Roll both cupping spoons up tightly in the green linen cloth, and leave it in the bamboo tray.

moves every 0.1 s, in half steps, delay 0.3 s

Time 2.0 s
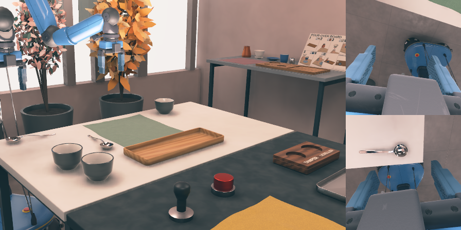C515 R367570564500600500432500427094e301526607 L436570672500600500432500427094e365535700

hold
B501501500
B503504499
B507509498
B511514497
B514518497
B517522496
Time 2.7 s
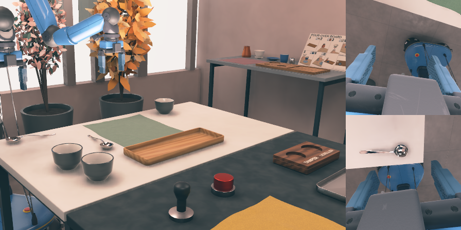C515 R368570564500600500432500427094e302526607 L437570671500600500432500427094e366535700

L504502501 B520526496
B523529495
B526531494
B528534493
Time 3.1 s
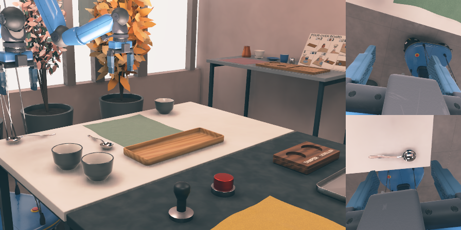C515 R378570565500600500431500428094e311526608 L448570672500600500431500428094e376535701

B529537493
B531539493
B532540493
B533542492
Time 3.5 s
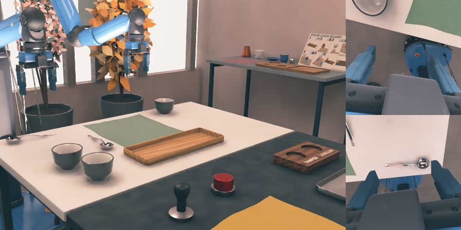C515 R394570565500600500430500429094e327526610 L466570671500600500430500429094e394535702

B533543492
B534542492
B534542492
B533542492
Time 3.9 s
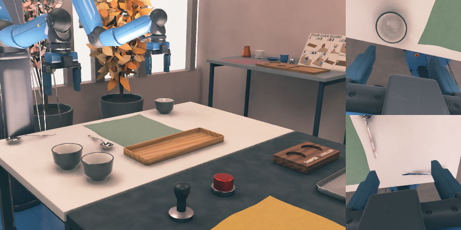C515 R414570566500600500428500431094e348526612 L489570670500600500428500431094e417535702

B532540493
B531538493
B529537493
B527535493
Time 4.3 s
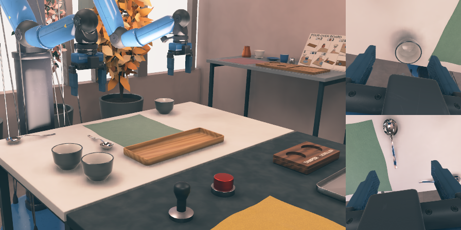C515 R435570566500600500426500432094e370526614 L513570668500600500426500433094e442535702

B525531494
B522528495
B519525496
B517521496
